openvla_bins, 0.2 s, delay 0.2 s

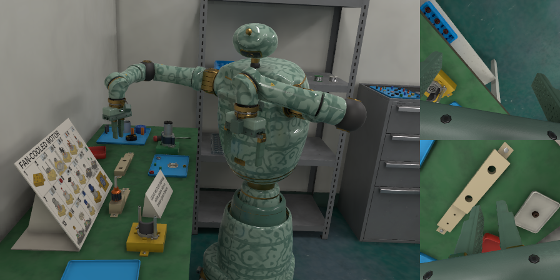R -373 -21 1536, -5 94 34, -60 24 -76, 18. L 94 45 1095, -5 94 33, 68 27 -68, 110. Base. Camera 672, 5 -94 -33

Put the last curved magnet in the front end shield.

128 128 128 128 128 128 41 128 128 128 128 128 128 255 116 97 117
